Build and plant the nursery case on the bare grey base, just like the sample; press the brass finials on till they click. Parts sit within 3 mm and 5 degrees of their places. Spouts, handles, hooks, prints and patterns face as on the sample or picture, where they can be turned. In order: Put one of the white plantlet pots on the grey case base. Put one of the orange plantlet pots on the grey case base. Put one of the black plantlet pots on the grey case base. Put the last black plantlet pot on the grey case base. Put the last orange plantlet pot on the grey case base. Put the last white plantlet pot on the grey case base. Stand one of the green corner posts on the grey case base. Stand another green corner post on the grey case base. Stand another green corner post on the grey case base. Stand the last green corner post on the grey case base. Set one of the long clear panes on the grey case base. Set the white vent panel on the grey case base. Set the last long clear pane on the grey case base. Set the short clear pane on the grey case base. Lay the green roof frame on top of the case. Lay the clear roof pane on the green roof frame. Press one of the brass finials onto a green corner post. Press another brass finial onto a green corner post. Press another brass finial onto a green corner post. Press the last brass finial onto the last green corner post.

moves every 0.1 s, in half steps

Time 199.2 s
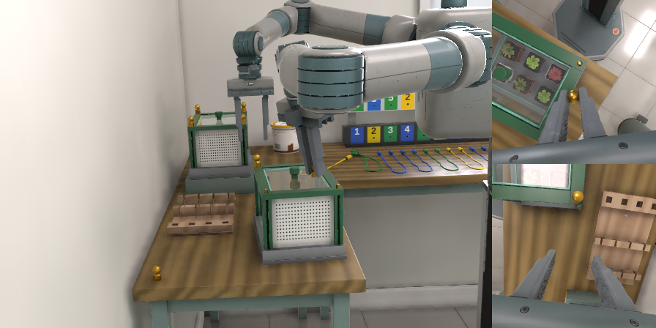C515 R501589670500600500400500501060e543506742 L537591583517598513561500421017e533526490

L568480527501548496500
L559486523501546496500
L547494517501540496500
L534502512501532498500
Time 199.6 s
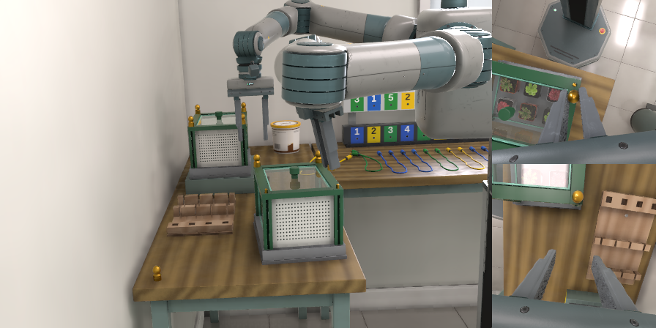C515 R501589670500600500400500501060e543506742 L546589587522597509539500408017e528526496

L522508507501522498500
hold
L507504502
hold
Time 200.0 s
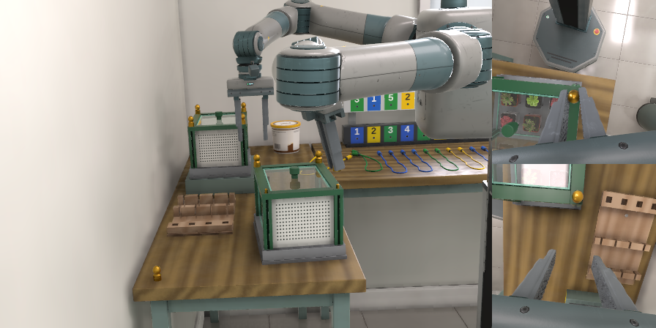C515 R501589670500600500400500501060e543506742 L549590588524597507530500405017e526527498

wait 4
L502500500
hold
hold
hold
L504516499
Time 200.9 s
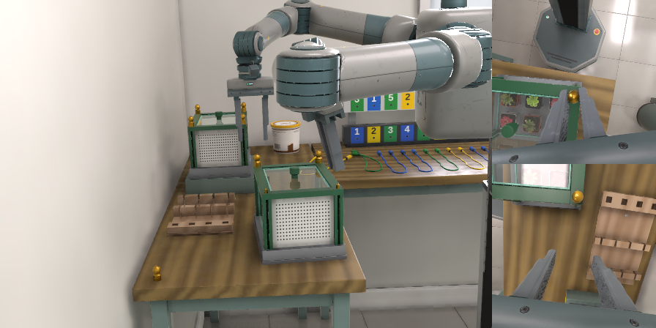C515 R501589670500600500400500501060e543506742 L549591588524597507530500405017e526527498

L506534499
L506546499
L504546499
L502540501e500520500
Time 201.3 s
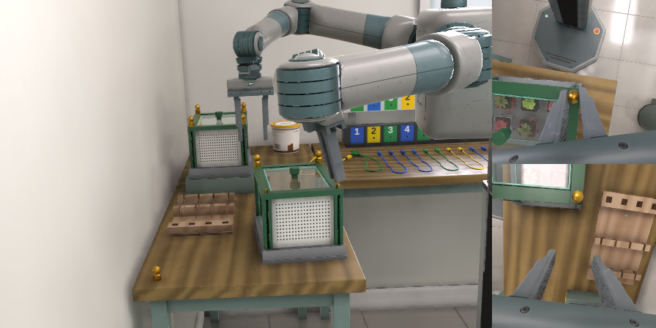C515 R501589670500600500400500501060e543506742 L549598587524597507530500405017e526531498

L502534501e500518502
L504532501
L506532501
L506538501
